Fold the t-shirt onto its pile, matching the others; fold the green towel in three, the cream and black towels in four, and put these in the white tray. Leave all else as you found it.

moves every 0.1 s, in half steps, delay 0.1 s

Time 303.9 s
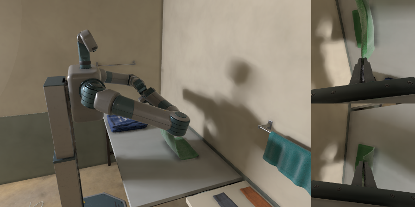C521 R527659556549585518420552471006e527610466 L506659613550585518420553471006e449614681

R443554480494500513500 L443556478494500513500
R443554480494500513500 L445554480494500513500
R446550482496500513500 L447550480494500513500
R448550482496500513500 L448550482496500513500
R452546483496500511500 L450546483496500511500
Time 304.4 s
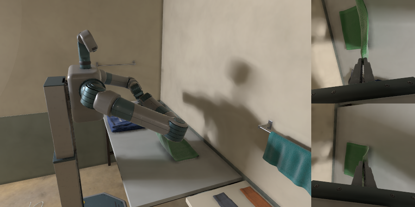C521 R516670552541590515416544469006e525618466 L495670609542590515416544469006e447620680

R454544482496500511500 L452544483496500511500
R456542484496500511500 L456542484496500511500
R457540486494500513500 L458540484496500513500
R459536486494500513500 L461538485494500513500
R461534487495500515500 L463536487494500513500
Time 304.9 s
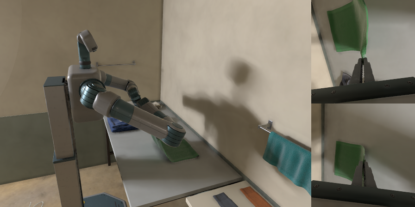C521 R507679549534593512412536468006e522624465 L487679606534593513413537468006e444626679

R465532486494500513500 L465532488494500513500
R467530488496500513500 L467530488496500513500
R469528490496500511500 L469526488496500513500
R471526489496500511500 L471524489496500511500
R474522491496500511500 L474522491496500511500
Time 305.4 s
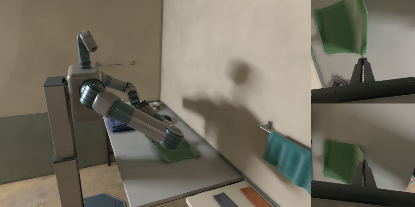C521 R500686546525596509409526467006e520629464 L480686603525596509409527467006e442631678

R474520491496500511500 L474522493496500509500
R476520492498500509500 L476520492496500509500
R478518492498500509500 L478518492498500509500
R480518494497500507500 L480518492498500509500
R482516493497500507500 L482516491497500507500
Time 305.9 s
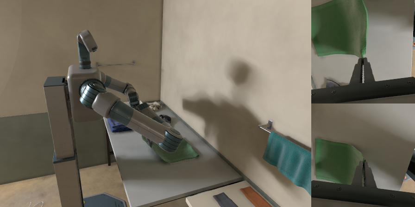C521 R496690545519598507408520467006e519631464 L476690602519598507408521466006e440633678

R485512495 L485512495
hold
hold
hold
hold
hold
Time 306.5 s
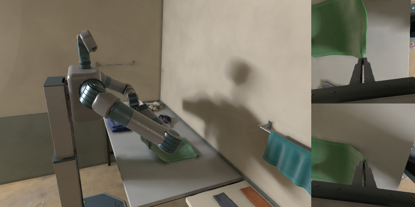C521 R494692544516598506408518466006e518632463 L474692601517598506408518466006e439634678

hold
R500498498 L500498498
hold
hold
R500498498 L500498498
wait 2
R500500500500500502500 L500500500500500502500
R502504500 L500502500
R504506499498500502500 L502506502499500504500
R504508501499500504500 L504508501
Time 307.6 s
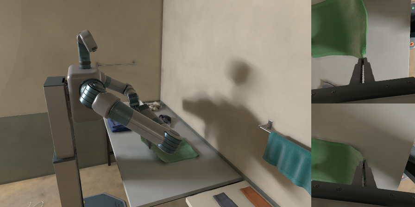C521 R495692544516599506407517466006e518632463 L474692601517598506408518466006e440634678

R507512503497500505500 L507512503497500505500
R509514504497502507500 L509514504497500507500
R513518506498502509500 L511516506498500509500
R517520505498500509500e504492497 L516518507498500511500
R522522506496500511500 L520520508496500511500
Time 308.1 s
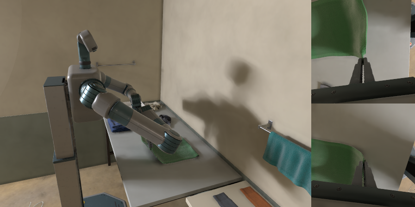C521 R496695545512599504407513467006e518632463 L476695602513599505407513466006e439634678

R526522507494500513500 L526520509494502513500
R533518512495500517500 L531518512493500518500
R538516515494500520500 L538516515492500520500
R546514516492500524500 L544514516492500524500
R550512517491500526500 L550512517491500526500
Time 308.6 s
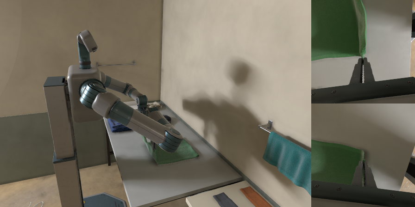C521 R503700547501600500406501466006e519630464 L482700604500600500406500466006e441633678

R554510518491500528500 L554510518491500526500
R555512520491500528500 L554512518489500529500
R553518520491500528500 L552518518489500529500
R550524519491500528500 L550524517489500527500
R546530518491500526500 L548530517490500524500
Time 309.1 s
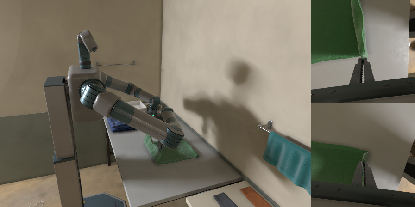C521 R513703550483598494407482467006e521629470 L492703608482598494408481467006e447631674

R544534516490500524500 L544534516490500524500
R541536514492500522500 L541536514492500524495
R537534513492500522500 L537534513492500522500
R533532512494500520500 L533532512494500520500
R531528510493500518500 L529528511493500518500
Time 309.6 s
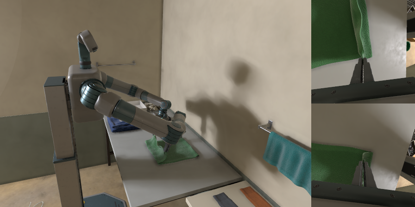C521 R523710554464592487413462469006e521631484 L502710611463592487413461469004e456633663

R526524509495500515500 L526526509495500515500
R522522508494500513500 L522522508497500515500
R518518507496500511500 L518518507496500513500
R515516505496500509500 L515514505498500511500
R511512504498500509500 L511510504497500507500
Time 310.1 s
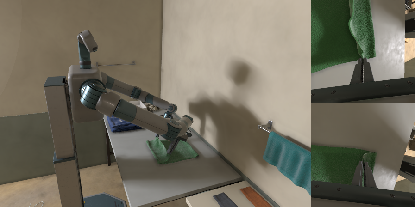C521 R528715556454587484418451471006e520633495 L508715613454587484418451471004e463635654

R507508503 L507508503497500507500
R506506501499500504500 L505506503
R504504501498500502500 L502504502499500504500
L502502500
hold
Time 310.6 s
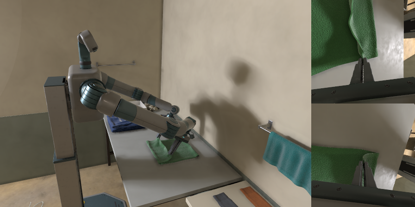C521 R530717557450585483420447471006e520633500 L509717614450585482420447471004e465635651

hold
hold
hold
R500500500 L500500500
R504502499 L502502500
R508504500 L506504501
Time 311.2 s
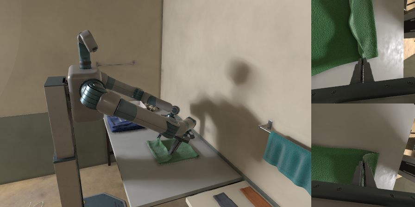C521 R531718557450585482420447471006e520633501 L510718614450585482420447471004e465635650

R513506502 L511506502
R519510504500498500500 L519510504500498500500
R523514506 L523516506
R525518505498498502500 L527518505
R525520505 L525520505500500500500
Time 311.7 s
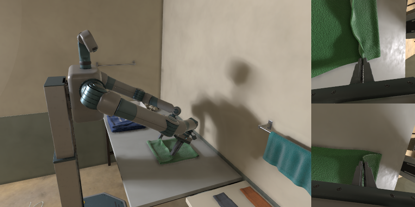C521 R534720558450585482420447471006e519633505 L514720615450584482421446471004e468635646

R523518504 L523518504
R519516503 L517516505500500502500
R513510502500500500500 L511510502
R506506499 L504504501
L500500500
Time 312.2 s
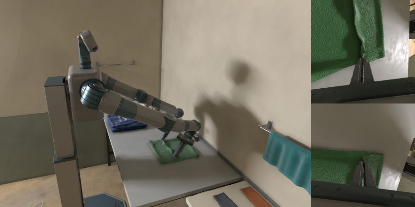C521 R539724559449584481421445471006e516633516 L518724616449584481421446471004e473635635

R498500498 L498498500
hold
hold
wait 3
R493496497
L491496498
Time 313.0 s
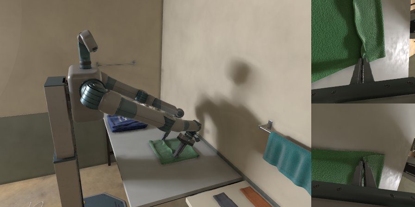C521 R540724559449584481421446471006e515633519 L519724616449584482421446471004e474634633

hold
hold
hold
hold
R496494499498500500511 L498494498498500500512
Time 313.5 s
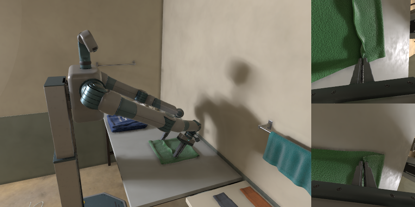C521 R539724559449584481421446471006e516633518 L518724616449584482421446471004e473634634

R498492498498500500512 L500492500498500500514
R500488500500500498500 L504488501500500498500
R504486501501500494503 L507488503501500496500
R511478502504500491500 L511480504504500491500
R513470504506500489504 L513472506504500489507
